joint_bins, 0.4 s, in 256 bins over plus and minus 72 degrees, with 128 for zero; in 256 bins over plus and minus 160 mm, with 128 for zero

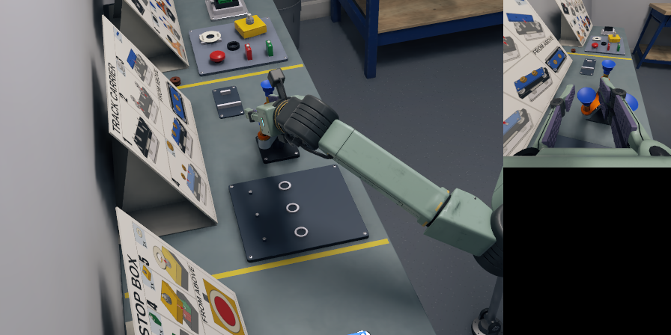R joints -58 83 68 105 57 60 37, 743 -142 136, 16 -87 -47, -98 -18 -1, 42. Torso joints 584. Camera 929 915 923, -11 -75 -66, -97 21 -8

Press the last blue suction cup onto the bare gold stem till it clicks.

126 129 125 127 126 131 129 89 128
